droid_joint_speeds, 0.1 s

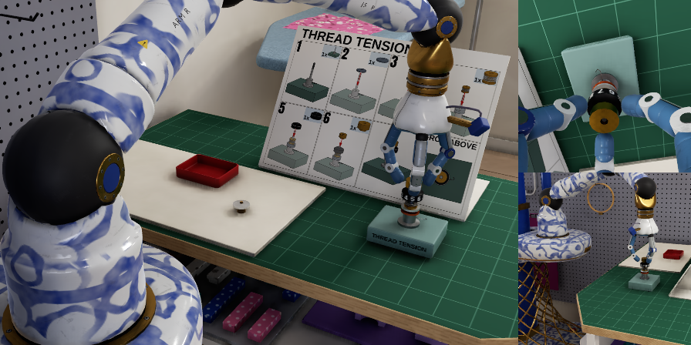R joints -8 59 -56 74 49 71 173, 590 -207 109, 1 0 -100, -74 67 0, 35, tips 0 -26 146, 22 13 147, -22 13 147. Torso joints 445. Base. Camera -349 -438 551, 80 43 -42, 49 -87 2

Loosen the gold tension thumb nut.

[0.00, 0.00, 0.00, 0.00, 0.00, 0.00, 0.00, 0.80, 0.000, 0.041, 0.000, -0.051, -0.031, 0.000, 0.046, -0.019, 0.000, 0.000, 0.000, 0.000, 0.00]
